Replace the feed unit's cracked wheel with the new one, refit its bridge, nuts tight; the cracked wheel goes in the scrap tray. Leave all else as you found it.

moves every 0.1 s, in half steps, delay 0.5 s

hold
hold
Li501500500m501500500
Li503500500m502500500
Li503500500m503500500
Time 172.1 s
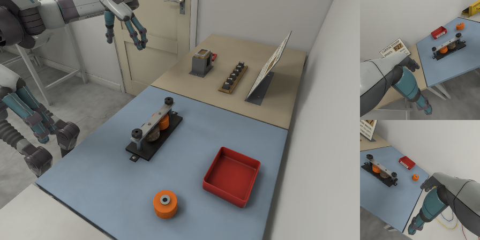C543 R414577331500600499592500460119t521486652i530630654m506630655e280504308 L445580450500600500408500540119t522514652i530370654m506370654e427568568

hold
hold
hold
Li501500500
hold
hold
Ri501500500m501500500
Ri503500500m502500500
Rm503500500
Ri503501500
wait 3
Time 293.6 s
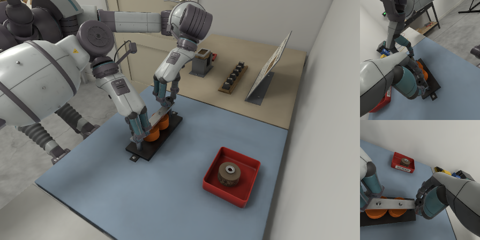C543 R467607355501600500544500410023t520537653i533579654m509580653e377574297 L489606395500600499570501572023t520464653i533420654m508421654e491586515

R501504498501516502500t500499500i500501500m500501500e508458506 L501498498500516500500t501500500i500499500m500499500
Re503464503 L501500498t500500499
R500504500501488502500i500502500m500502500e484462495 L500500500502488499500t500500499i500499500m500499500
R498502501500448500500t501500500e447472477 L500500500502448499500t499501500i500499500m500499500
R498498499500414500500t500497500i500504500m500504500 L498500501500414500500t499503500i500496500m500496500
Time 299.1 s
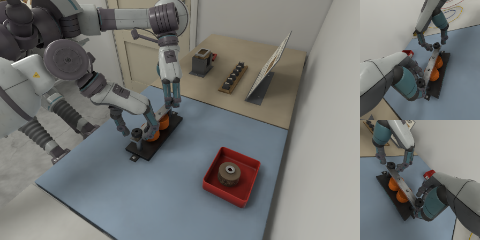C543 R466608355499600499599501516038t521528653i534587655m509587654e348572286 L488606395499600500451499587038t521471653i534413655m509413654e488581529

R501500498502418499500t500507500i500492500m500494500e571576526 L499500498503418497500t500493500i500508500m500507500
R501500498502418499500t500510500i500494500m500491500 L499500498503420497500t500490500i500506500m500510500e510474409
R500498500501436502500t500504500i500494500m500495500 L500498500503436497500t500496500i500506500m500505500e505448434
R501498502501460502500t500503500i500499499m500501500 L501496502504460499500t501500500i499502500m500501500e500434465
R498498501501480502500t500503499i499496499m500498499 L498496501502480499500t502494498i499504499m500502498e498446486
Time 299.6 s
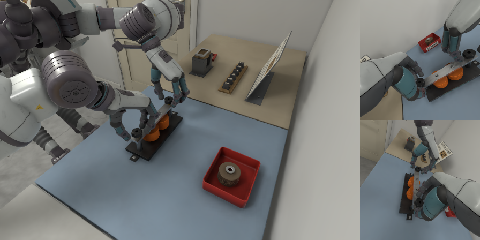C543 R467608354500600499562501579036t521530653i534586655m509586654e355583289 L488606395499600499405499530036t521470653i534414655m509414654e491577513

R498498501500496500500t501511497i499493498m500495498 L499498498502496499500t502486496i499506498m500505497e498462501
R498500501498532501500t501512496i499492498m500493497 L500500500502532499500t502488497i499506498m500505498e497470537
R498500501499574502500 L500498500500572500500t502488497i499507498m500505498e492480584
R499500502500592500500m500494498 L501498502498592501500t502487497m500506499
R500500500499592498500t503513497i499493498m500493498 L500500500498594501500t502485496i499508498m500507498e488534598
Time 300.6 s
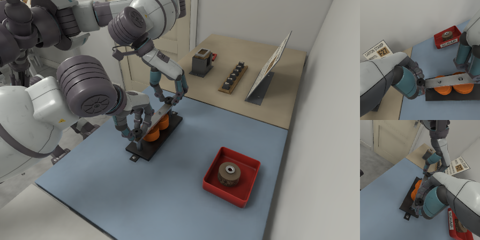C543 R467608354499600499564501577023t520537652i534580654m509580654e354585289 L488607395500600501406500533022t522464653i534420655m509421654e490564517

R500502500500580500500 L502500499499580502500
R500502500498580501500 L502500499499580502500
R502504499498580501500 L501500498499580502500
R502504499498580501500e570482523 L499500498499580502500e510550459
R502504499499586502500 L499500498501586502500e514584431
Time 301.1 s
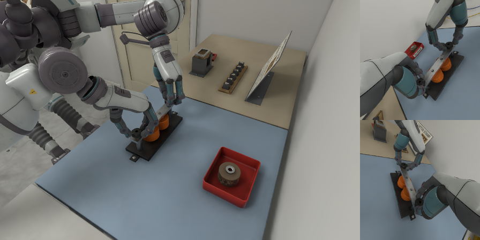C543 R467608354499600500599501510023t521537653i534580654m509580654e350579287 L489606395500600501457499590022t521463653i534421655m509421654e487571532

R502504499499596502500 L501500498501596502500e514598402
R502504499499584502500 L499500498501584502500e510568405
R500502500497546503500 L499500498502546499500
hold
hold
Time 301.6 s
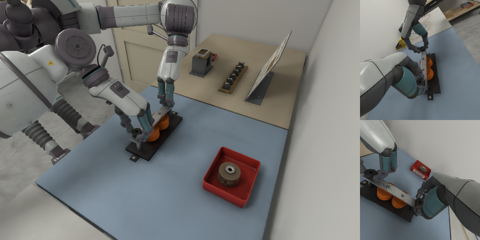C543 R467608355500600501580500439023t522536653i534579654m509579654e366575292 L489606395500600500530500595022t521463653i534421655m509421654e489583524

hold
R499504498501508502500t502510498i500496499m500497499e502476501 L500500500502510499500t501491498i499505499m500504499
R499504498502516501500t500501500i500499500m500499500e503454503 L500500500500518500500t500499500i500501500m500501500
Rt500499500i500501500m500501500e501458504 Lt500501500i500499500m500499500
R500504500501494502500e491464499 L500500500502494501500
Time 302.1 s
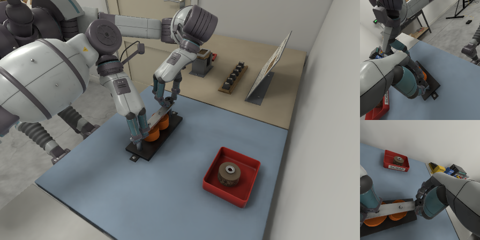C543 R467608355500600500543499409023t521536653i534579654m509579654e378574298 L489606394500600499570500571022t521463653i534421655m509421654e490592512

R498504501500454500500t500500499i500502500m500502500e449470476 L500502500502454499500t500501500i500499500m500499500
R498500501502416499500 L498500501499416498500i500499500m500499500e489482581
R496498499502404499500t500497500i500505500m500505500 L497498503499404498500t500504500i500496500m500495500e486472592
R498496499501408498500t500495500i500506500m500506500e409532463 L496498501498408499500t500507500i500494500m500493500
R499498498503412497500t500496500 L500500500498412499500t500505500i500495500
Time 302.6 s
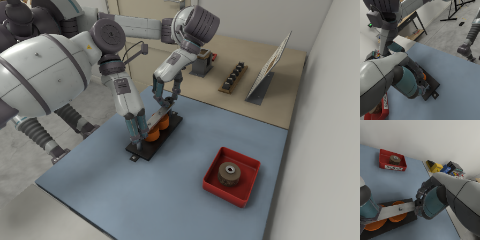C543 R467608355500600500536500407026t521533653i534580655m509580654e378565298 L489606394500600500575500566025t521465654i534419655m509420654e491592510

R501500498504412499500t500498500 L502502499498414499500i500498500e493476538
R499498498504414499500 L500500500498416499500e498466520
R499498498503416497500 L498498501498416499500t500499500
R499496498503418497500 L498498501498418499500
R501498498504420499500e489518497 L499500498499420498500e512480463
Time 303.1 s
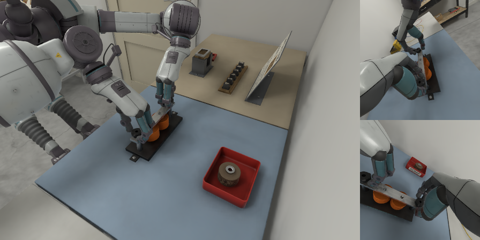C543 R467608355499600499589500455035t521530653i534586655m509586654e356568289 L489606394500600501511499599036t521471654i534414655m509414654e488586528

R503498497504420499500 L501500498501420498500
R503498497502420499500e530536508 L499498498501418498500
R502498499502418499500t501501500i500498500m500499500e551566516 L500500500501418498500t500497500i500503500m500502500
R502498499502418499500t501505500i500495500m500495500e568580525 L500500500501420498500t500494500i500506500m500505500
R502502499502418501500t500508500i500492500m500492500 L499500498501420498500t500494500i500506500m500509500
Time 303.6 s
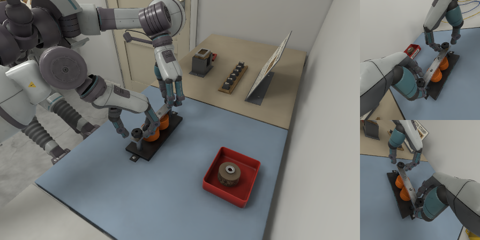C543 R466608354499600499593501538038t521529653i534587655m509587654e347573286 L488607395499600500433499574038t521471654i534413655m509412655e489579526

R502500499502426501500t500510500i500495500m500495500 L499498498503426497500t500494500i500507500m500505500e507462420
R502498499500448500500t500503500i500495500m500501500 L500498500503446497500t500499500i500506500m500505500e503438447
R498498501500470500500t500498500i499498500m500499500 L498496501503470497500t501495499i499503499m500502499e500442473
R498498501t500504498i499494498m500495498 L498498501t502487496i499504498m500504498e500460492
R502498499499512502500t501510497i499493498m500492498 L500498500500512500500t502486496i498506498m499505498e496460514
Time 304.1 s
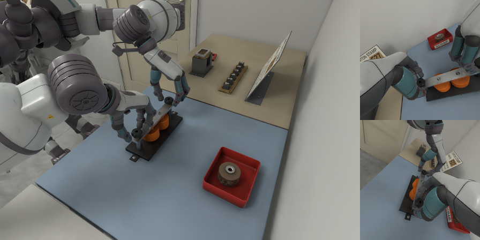C543 R467608354500600499549500587032t522531653i534584655m509584654e360587291 L488607395499600499401499516030t521467654i534417655m509416655e492576507

R500500500499554502500 L501498502501552502500t502488497i499506498e493470559
R498498501500586500500t501511497i499493498m499493498 L501498502501586502500t502487497i499507498m500505498e490490595
R498498501499594498500t501513497i498492498 L501498502498594501500t502485496i499508498m500505498
R500500500499590498500t501514497m500492497 L500498500498590501500t501483495i499509497m500506497e488536596
R500500500501588498500i498491498m500491497 L502498499498588501500
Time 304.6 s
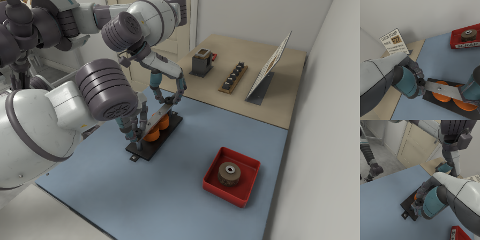C543 R467608354499600500521500598023t522537652i534580655m509581654e367589293 L488607394500600500401500487023t521464653i534420655m509421654e492564501

R500500500501584498500t501515496 L502498499496584501500
R500500500501582498500e486472494 L502498499497582503500
R500502500500580500500 L502498499497582503500e488520543
R499502498500580500500 L502498499498582501500
R501502498498580501500 L502498499498580501500
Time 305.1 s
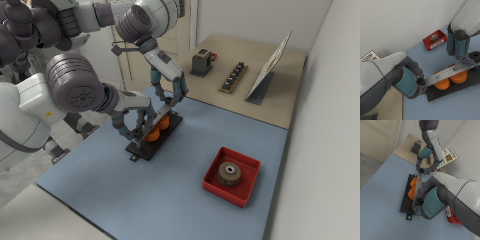C543 R467608354499600499580502560022t522537653i534579655m509580654e351583287 L488607395500600502417499555022t521463653i534420655m509421654e489567523

R502502499498580501500 L502498499499580502500
R500502500498580501500e565482520 L501498498499580502500
R499504498498582501500 L501498498501582502500e513562446
R501504498498590501500 L501498496501590502500e515602412
R502504499499596502500t501512497i499493498m500494498 L501498498501598502500t502487497i498507498m500506498e513590393
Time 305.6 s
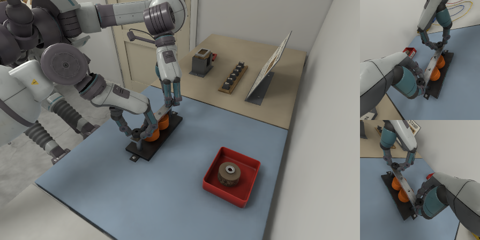C543 R467608355499600501599501488022t522537653i534579655m509580654e353578288 L489607395501600501478499598022t521463653i534420654m509421654e487573532

R500502500499576502500t500505499i500498499m500498499e576472537 L501498498502576501500t501495499i499503499m500502499
R499502498497544503500t500501500i500501500m500501500e540454521 L499498496502542501500t500501500i500499500m500499500
Rt501500500i500502500e511456507 L498496499502516499500
R500502500499496502500i500502500m500501500e491462497 L500498500502498499500i500499500m500498500
R500504500501456502500t500500499i500502500m500502500e454466479 L500502500504458499500t499500500i500499500
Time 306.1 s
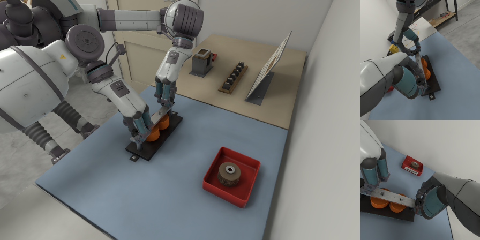C543 R467608355501600501553501415022t522536653i534578655m509579654e374574296 L489607395500600499562501579022t521463653i534420654m509421654e490591516

R498504501502418501500t500499499i500503500m500503500 L498502501504418499500t499502500i500497500m500497500e490486576
R496498499502404499500t500495500i500507500m500506500 L496498501499404498500t500506500i500495500m500495500e487474586
R496496499501406498500t499494500e407532462 L496496501498406499500t500505500i500495500
R498498499503410497500t499496500 L498500501498412499500i500497500
R501500498504412499500t500499500i500501500 L502502499499414498500m500499501
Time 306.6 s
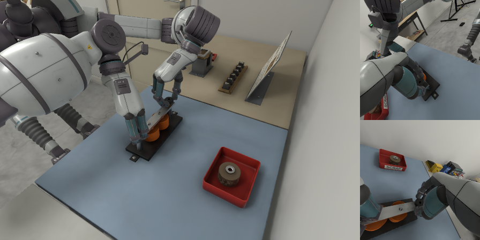C543 R467608355500600499540500409026t522534653i534580655m509580654e375564297 L489606394500600500572501569026t521465653i534418654m509419654e490591513

R502498499504414499500m500501500e438520481 L500502500499416498500m500499501e498464520
R500498500503416497500 L498498501497416497500
R499496498503416497500 L499498502499418496500
R501498498504418499500e486518496 L500500500499420498500e510480464
R503498497504418499500 L501500498499418498500
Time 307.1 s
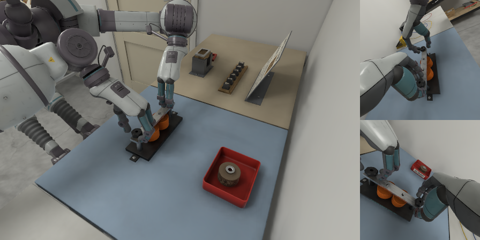C543 R467608354499600499595501468038t521528653i534587655m509586654e353570288 L489607395500600501497499600037t521470653i534413655m509414654e488585529

R504498499504418499500 L499500498499418498500
R502496501504418499500i500498500m500499500e546564515 L500500500501420498500t501498500i500501500m500502500e516482422
R502496499504418499500t500504500i500495500m500496500e566586524 L500498500503420497500t501495500i500505500m500505500
R501500498502418499500t500507500i500492500m500492500 L499498498503418497500i500508500m500505500
R504500499502424499500t500510500i500495500m500494500 L499500498501424498500t500496500i499505500m500506500e507470414
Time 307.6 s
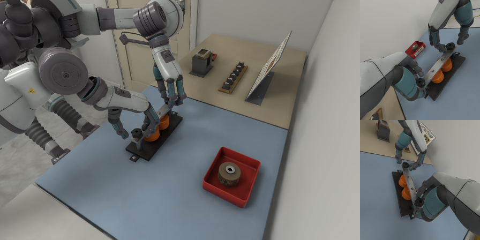C543 R466608354499600498590502543038t522528653i534587655m509587654e348574286 L489607395499600500429499570037t521471653i534413655m509413655e489579523

R502496501502446499500t500502501i500499500m501500500 L500498500501444498500t500496500i499505500m500506500e503442447
R500496500500468500500t500500499i499498499m500499499 L501496502503468497500t500501500i500501500m500501500e499438471
R498496501t500506498i499495498m500497498 L498496501t501493498i500503499m500502498e498450492
R500502500501510502500t501513496i499492498m499493497e496504499 L498500501502508499500t502486496i499506498m500504497e497462511
R500500500501550502500i499493498 L500500500501548502500t502483495i499509497m500507497e494470556
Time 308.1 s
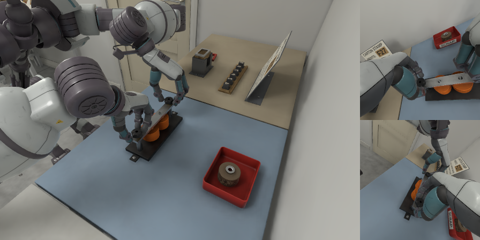C543 R467608354500600499537501593029t522533653i534583655m509583655e363588292 L488607394499600499400499503028t522466653i534419655m509418655e493574503

R498500501500584500500t501512497i499491498m500492498 L500500500501584502500
R499500502500594500500 L501498502498594501500t502484496
R501500502500590500500t501512497m500492498 L501498502498592501500i498509498
R500502500499586498500e454476485 L502498499498588501500
R500502500499584498500 L502498499497584503500
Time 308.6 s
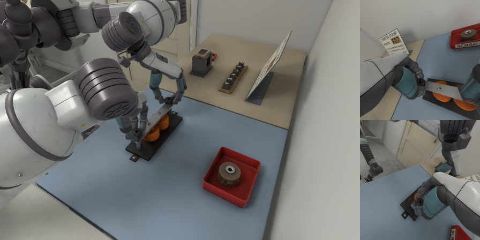C543 R467609354499600500525500597023t522537652i534580654m509581653e363588292 L488607394500600501401500490023t522464653i534420654m509421654e492562504

R500502500501582498500e479464492 L502500499497582503500
R500502500499580498500 L502500499499582502500
R500504500499580498500 L500500500498582501500
R502504499500580500500 L502500499499580502500e497520509
R500504500498580501500 L502500499499580502500
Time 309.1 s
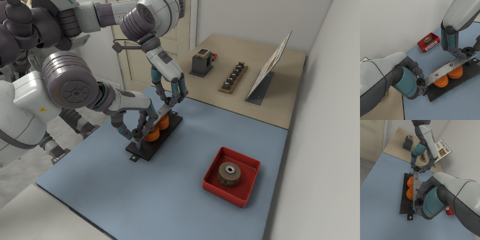C543 R467608354499600499588501547022t522537652i534579654m509580654e350583287 L488607395501600502425499566023t521464653i534420655m509421654e489568527

R500504500498580501500 L502500499499580502500
R502504499499582502500e577484525 L502500499499580502500e512564450
R502504499499590502500 L501500498501590502500e515602414
R502504499497598503500 L501500498502598501500e515592391
R501504498497570503500 L501500498502570501500
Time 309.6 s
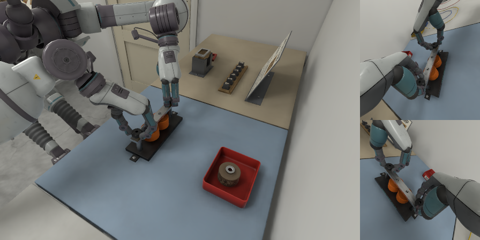C543 R467608355500600501595500467022t522537652i534579654m509580654e356577289 L489607395501600501498499600023t521464653i533421655m509421654e487574532

R500504500497528503500t501515496m500495499 L499500498502530499500
hold
hold
R499504498501510502500t502513497i499495499e506472505 L499500498502508499500t502487497i499508498m500505499
R499504498501518502500t501505499i499498500m500498500e508454506 L499500498502516499500t501495499i500503499m500502499
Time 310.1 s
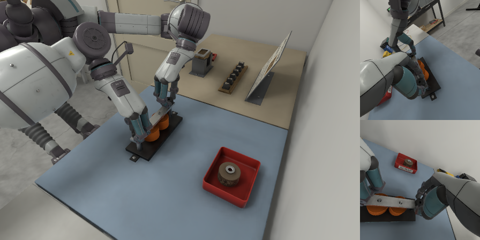C543 R467608355501600501548500412022t521536652i534578654m509579653e376574297 L489607394500600499566501575023t522464653i534421655m509421654e490592513

Rt499500500i500500499m500501500e503460503 L499500498t500500499i500499500m500499500
R500504500501492502500t499500500i500501500e488468495 L499500498502494499500t500500499
R498506501501452502500t500499500m500501500e449470476 L498500499500454500500t500501500i500499500m500499500
R498502499500416500500i500501500m500501500 L498500501500416500500i500499500m500499500e489484579
R494498500502404499500t500498500i500502500m500503500 L497498503499404498500t500501500i500497500m500497500e487472586
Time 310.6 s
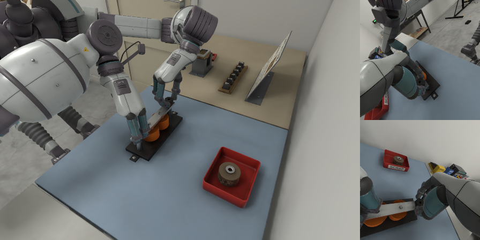C543 R467608355500600500538500408023t522535653i534578654m509579654e379569298 L489607394500600500573500568023t522464653i534421655m509421654e491592510

R496498499502406499500t499497500i500504500m500505500e406536460 L496498501499408498500t500505500i500493500m500494500
R499500498503410497500i500504500m500503500 L500500500498414499500i500495500m500494500
R499502498503414497500t500499500e425528475 L502502499498416499500t500503500e492474536
R499496498504414499500i500502500m500501500 L501500502498416499500e496462522
R499494498504416499500i500502500m500502500 L499496502497416497500
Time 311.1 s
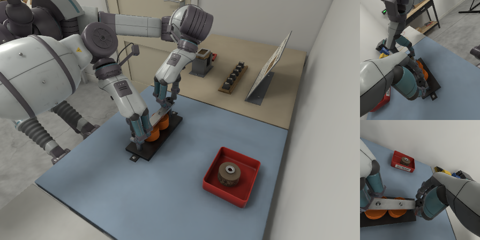C543 R467609355499600499570500428027t522532653i534580654m509581654e365564292 L489607394500600501542499591028t521467653i534418655m509419654e489588522

R499496498503418497500t500499500 L498498501499418496500
R501500498503418497500i500502500 L499500498499420498500e511482461
R503500497502418499500 L501502498499420498500
R502498499502418499500 L500500500501420498500
R502496501502418499500t500501500i499499500m500499500e548562514 L500500500501418498500t500498501i500503500m500501501e515482420
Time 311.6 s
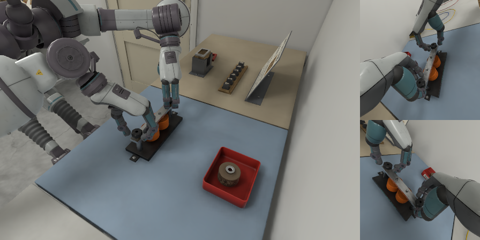C543 R467608354499600499600501508034t521530653i534585654m509585654e348571287 L488607395499600500458499591038t521471653i534413655m509413654e488581530

R502498499502418499500t500505500i499496500m500495500e568584525 L499498498501418498500t500495501i500506500m500505501
R501502498502418499500t500508500i500492500m500492500 L499500498504420499500t500492500i500506500m500508500
R503500497502426499500t500509500i500491500m500496500 L500500500504426499500t500494500i500506500e507464420
R502498499501446502500t500503500i500501500m500501500 L500498500503448497500t500495500i500506500m500506500e503442447
R498498501501470502500t500499500i499499500m500498500 L501496502501470498500t501498499i500502499m500502499e499440475
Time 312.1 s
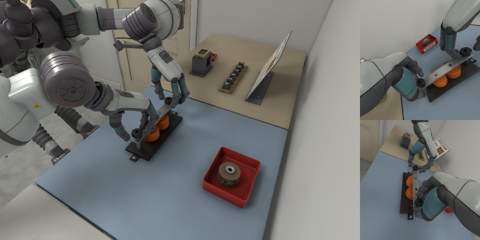C543 R466608354500600499573501568036t521530653i534587654m509587654e353580288 L488607395499600499411499545038t521471653i534413655m509413654e491577515

Rt501510497i499493498m499493498 Lt502486496i499506498m500506497e498458492
R501498502498512501500t502521493i499487496m499487495 L500498500502512499500t503476492i498510496m499510495e496460516
R501500502498552501500t503527491i498485496m499485494 L500498500502552499500t503471490i497513496m499512495e494468556
R498498501500586500500i498487496 L500498500500586500500
R498498501502594499500 L500496500499594502500t503471490i498514496m500512495
